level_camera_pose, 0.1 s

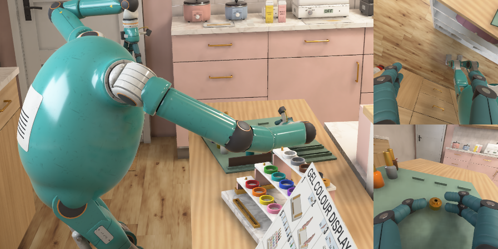R 275 724 1913, -33 26 91, 90 -19 38, 30, tips 0 -24 130, 12 23 131, -12 23 131. L -229 532 2169, 0 100 0, 42 0 -91, 126, tips 0 75 145, 12 -74 147, -12 -74 147. Base. Camera 750, -1 34 94, 100 4 0
R569681728467526591590481538030t500500500i500500500m500500500 L443633792500600500542500409126t500500500i500500500m500500500 B500500500

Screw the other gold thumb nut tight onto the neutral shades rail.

R568681730467526591590481538030
